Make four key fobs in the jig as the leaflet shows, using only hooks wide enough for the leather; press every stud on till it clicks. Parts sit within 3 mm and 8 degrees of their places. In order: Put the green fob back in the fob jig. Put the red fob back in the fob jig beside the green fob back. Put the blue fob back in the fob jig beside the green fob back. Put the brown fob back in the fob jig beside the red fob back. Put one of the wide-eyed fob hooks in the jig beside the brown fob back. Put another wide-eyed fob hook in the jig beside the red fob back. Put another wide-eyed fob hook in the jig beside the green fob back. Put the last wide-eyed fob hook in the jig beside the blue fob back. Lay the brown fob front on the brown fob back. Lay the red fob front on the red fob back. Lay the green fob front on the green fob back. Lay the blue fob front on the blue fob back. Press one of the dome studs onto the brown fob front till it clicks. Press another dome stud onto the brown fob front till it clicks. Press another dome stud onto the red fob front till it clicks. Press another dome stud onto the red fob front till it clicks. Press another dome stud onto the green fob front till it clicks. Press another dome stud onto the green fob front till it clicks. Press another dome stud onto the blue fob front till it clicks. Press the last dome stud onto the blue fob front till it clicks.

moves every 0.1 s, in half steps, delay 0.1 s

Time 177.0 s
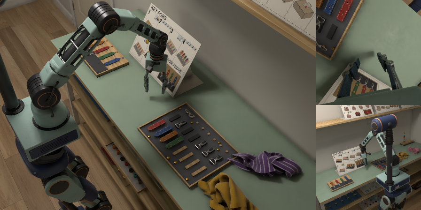C547 R501825584496600491402498518066e453700545

R585506430495562493500e527524485
R586504435495560493500
R588504439495560493500
R589506445495558493500
R584506454495550493500
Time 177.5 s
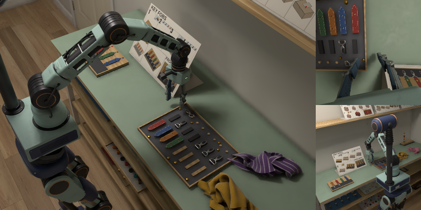C547 R524826565495599489428504569066e462707540

R573506465495538493500
R551504477498524496500
R532502485500512497500
R516500492498504499500
hold
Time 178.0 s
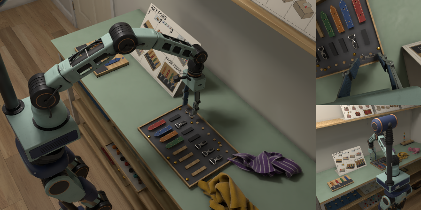C547 R539827558494599488449507586066e469718540

hold
hold
hold
R500506500
R500514500
